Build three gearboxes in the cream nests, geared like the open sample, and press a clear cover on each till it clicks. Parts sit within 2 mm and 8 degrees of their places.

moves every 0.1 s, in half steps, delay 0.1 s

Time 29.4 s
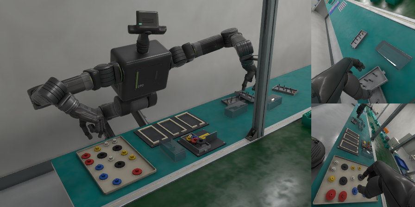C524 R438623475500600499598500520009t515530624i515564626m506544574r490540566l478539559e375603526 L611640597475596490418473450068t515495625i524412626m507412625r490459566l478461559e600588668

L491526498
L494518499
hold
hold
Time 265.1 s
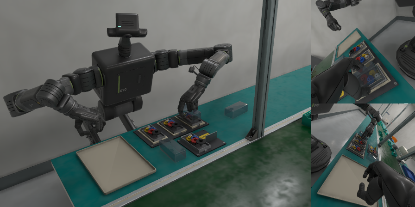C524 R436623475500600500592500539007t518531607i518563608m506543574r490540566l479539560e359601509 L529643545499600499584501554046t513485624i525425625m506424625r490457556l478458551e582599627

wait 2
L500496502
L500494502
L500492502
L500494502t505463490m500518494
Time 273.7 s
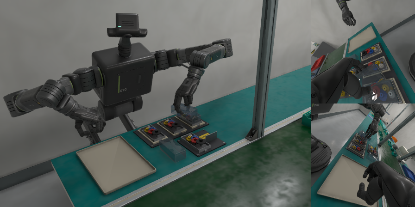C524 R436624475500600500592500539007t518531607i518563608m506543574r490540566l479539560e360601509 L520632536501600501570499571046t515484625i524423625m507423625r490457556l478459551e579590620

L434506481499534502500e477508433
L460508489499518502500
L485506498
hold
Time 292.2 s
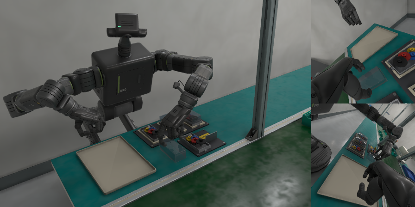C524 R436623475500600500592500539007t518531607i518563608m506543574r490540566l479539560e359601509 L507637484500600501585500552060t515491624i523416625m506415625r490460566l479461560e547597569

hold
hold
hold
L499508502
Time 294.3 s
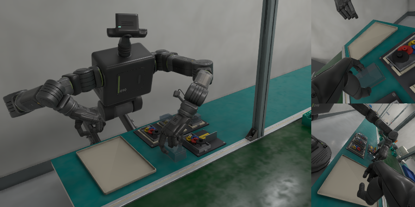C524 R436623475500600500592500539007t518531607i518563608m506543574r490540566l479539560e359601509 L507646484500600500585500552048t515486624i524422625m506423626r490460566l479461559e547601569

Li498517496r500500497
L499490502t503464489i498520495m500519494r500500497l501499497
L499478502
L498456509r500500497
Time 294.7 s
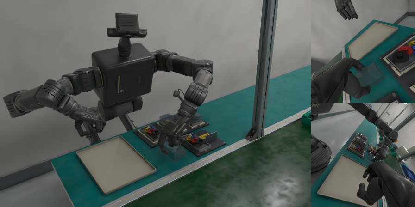C524 R436623475500600500592500539007t518531607i518563608m506543574r490540566l479539560e359601509 L507645484500600500585500552046t516483624i523423625m507423625r490460562l479461556e547601569

L494434518i499520496m499519494r500500497l500500498
L480430538500498500500e516456517
L462450565r500499497l500500498e538462536
L454476588500498500500e548470544
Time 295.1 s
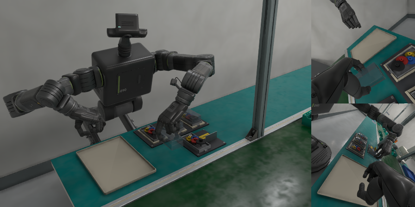C524 R436623475500600500592500539007t518531607i518563608m506543574r490540566l479539560e359601509 L504633488500600500585500553046t516483624i524423625m506423625r490460559l479460553e549594571

L448492597500498500500e546478546
L448496597500496500500r499499499l500499499e537478540
L447500595e529480536
L456506581e521484528
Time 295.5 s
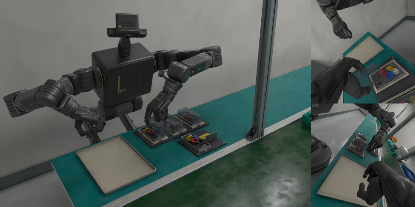C524 R436623475500600500592500539007t518531607i518563608m506543574r490540566l479539560e359601509 L493632508501600500584500555046t516483624i524423625m506423625r490459557l479460552e559588581

L470508555500500502500r500499499l500499499
L485508531
L493504512
hold
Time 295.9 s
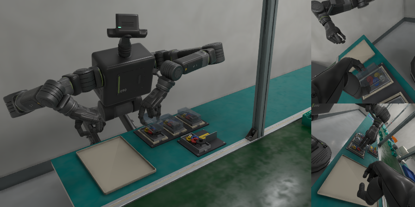C524 R436623475500600500592500539007t518531607i518563608m506543574r490540566l479539560e360602509 L487633518500600500584500555046t516483624i524423625m506423625r490458556l478459551e562586586

hold
hold
L501510504
L501522504
L501526504
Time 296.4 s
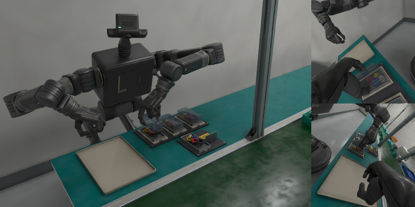C524 R436623475500600500592500539007t518531607i518563608m506543574r490540566l479539560e360602509 L487634518500600500584500555046t516483624i524423625m506423625r490458556l478458551e562586585

L501522504
L501516504
L500508502
L500504502
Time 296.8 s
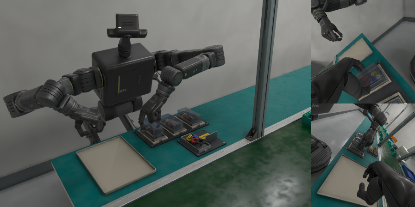C524 R436623475500600500592500539007t518531607i518563608m506543574r490540566l479539560e360602509 L487640518500600500584500555046t516483624i524423625m506423625r490458556l478458551e563589585

L500502502
hold
hold
hold
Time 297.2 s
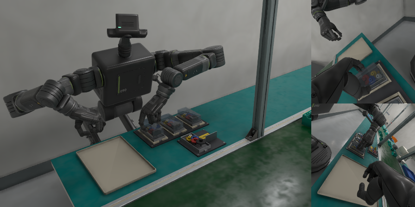C524 R436623475500600500592500539007t518531607i518563608m506543574r490540566l479539560e360602509 L487641518500600500584500555046t516483624i524423625m506423625r490458556l478458551e563589585

L502498501504500501500
L504498499509500502500
L502502500507500502500
L500504502
L502504501
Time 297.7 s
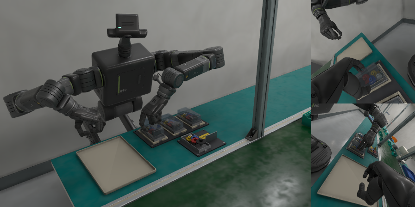C524 R436623475500600500592500539007t518531607i518563608m506543574r490540566l479539560e360602509 L487641518499600504584499555046t516483624i524423625m506423625r490458556l478458551e562591584

L504500499
L502502500
L500504502498500499500e498496499
L499506504495500497500e498494500
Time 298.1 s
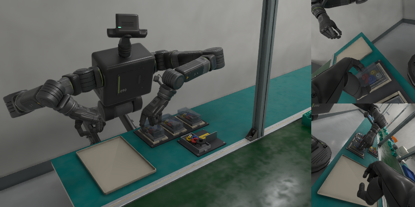C524 R436623475500600500592500539007t518531607i518563608m506543574r490540566l479539560e360602509 L488642517499600504584499555046t516483624i524423625m506423625r490458556l478458551e562591584

L499504504495500497500e498496500
L499504504496500499500
L501504504498500499500
hold
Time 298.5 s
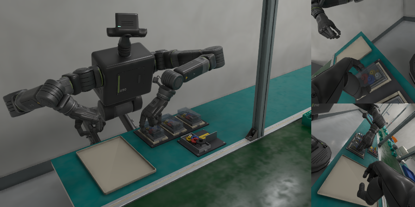C524 R436623475500600500592500539007t518531607i518563608m506543574r490540566l479539560e359601509 L487643517500600501584499555046t516484624i524423625m506423625r490458556l478458551e562590584

hold
L501514504
L501524504
L501534504
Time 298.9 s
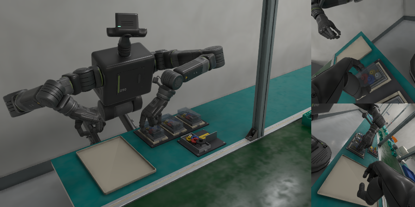C524 R436623475500600500592500539007t518531607i518563608m506543574r490540566l479539560e360601509 L487643517501600500584499555046t516484624i524423625m506423625r490458556l478458551e562590584

L501542504
L501542506
L503536505
L503520505
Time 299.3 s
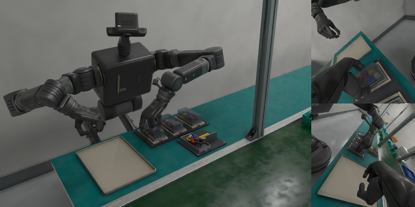C524 R436623476500600500592500539007t518531607i518563608m506543574r490540566l479539560e360601509 L487645517500600499583500555045t515485624i524425625m506425624r490458556l478458551e562592584

L503508505
L503500505
L503492505e498490500
L503490505
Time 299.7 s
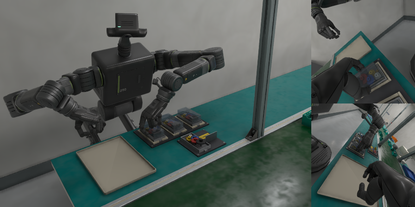C524 R436624475500600500592500539007t518531607i518563608m506543574r490540566l479539560e360601508 L487645517501600501584499555046t515485624i524424625m506424624r490458556l478458551e562592584

hold
hold
hold
hold
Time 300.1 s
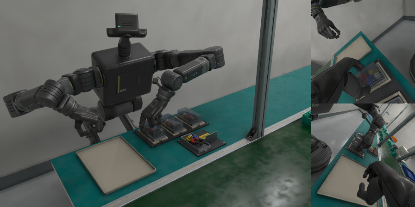C524 R436623475500600500592500539007t518531607i518563608m506543574r490540566l479539560e359601509 L487644517501600501584499555046t515484624i524424625m506423625r490458556l478458551e562590584

L503494503
L503492503
L503492503
hold
L503494503
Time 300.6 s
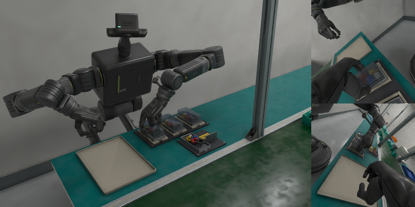C524 R436623475500600500592500539007t518531607i518563608m506543574r490540566l479539560e359601509 L487643517501600501584499555046t515484624i524424625m506423625r490458556l478458551e562590585

hold
hold
hold
L502500501
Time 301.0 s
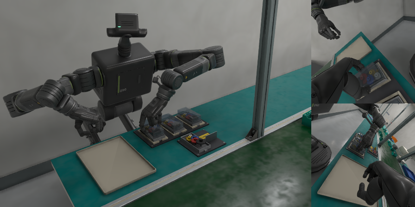C524 R436623475500600500592500539007t518531607i518563608m506543574r490540566l479539560e359601509 L487643517501600501584499555046t514484624i525424625m506423625r490458556l478458551e562590585

L502502501498500500500
L502504501
L503504503
L503506503
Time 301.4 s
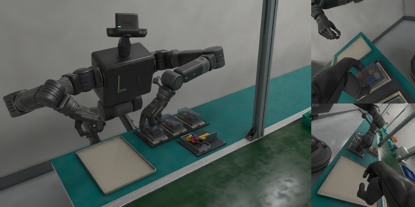C524 R436623475500600500592500539007t518531607i518563608m506543574r490540566l479539560e359601509 L487644517500600500584500554046t515484624i524423625m506423625r490458556l478458551e563591585

L501504506
L501502504
L503502503t502472493i498514497m500514496r500499500
Lt501490499i499505499m500505499
Lt500501500i500499500m500499500r500501500
Lt500501500i500499500m500499500r500501500
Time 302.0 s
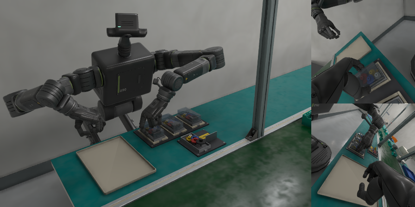C524 R436623475500600500592500539007t518531607i518563608m506543574r490540566l479539560e359601509 L487644517500600500584500555046t515485624i524423625m507423625r490458556l478458551e563591585

Lt500502500i500498500m500498500
L501500504t500502500i500498500m500498500
Lt500506500i500495500m500495500r500500501l500501501
Lt500506500i500493500m500492500r500502503l501503503
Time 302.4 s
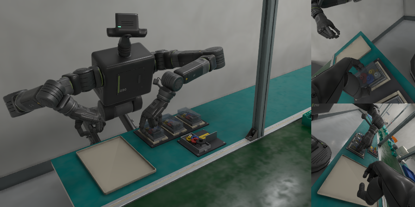C524 R436623475500600500592500539007t518531607i518563608m506543574r490540566l479539560e360601509 L487645517500600500584500555052t516487624i524420625m507420625r490459556l478458551e563591585

Lt500504500i500495500m500495500r500501506l501502505
Lt500501500i500499500m500499500
L500494502r500500503
L500480502t500499500r500500502l500500502
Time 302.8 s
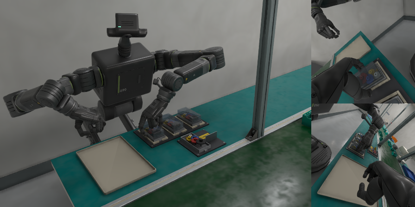C524 R436623475500600500592500539007t518531607i518563608m506543574r490540566l479539560e359601509 L487645518500600500584500555063t515492624i524414625m507414625r490460561l479461555e563591585

L503460503r500500502
L512444507r500500502l500500502
L527436516500498500500r500500502e515472527
L555450530500496500500r500500502l500500502e530480546
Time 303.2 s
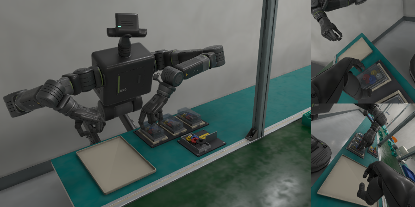C524 R436623475500600500592500539007t518531607i518563608m506543574r490540566l479539560e359601509 L488638518500600500584500555061t515491624i524415625m507415625r490460564l478461557e563589586

L578464542500496500500e545494567
L591476550500496500500e550508576
L593480553500494500500e547510581
L593482551500494500500e541512583
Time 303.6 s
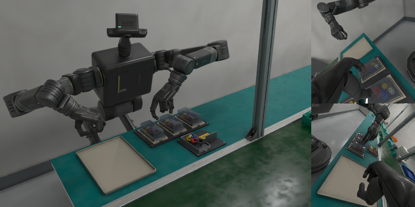C524 R436623475500600500592500539007t518531607i518563608m506543574r490540566l479539560e359601509 L503630526500600500582500557061t515491624i524415625m507415625r490460566l478461559e571586599

L595480551500494500500e535512584
L595478551500496500500e528512582
L595480553502496500500e523514577
L595478551502494500500e516510574
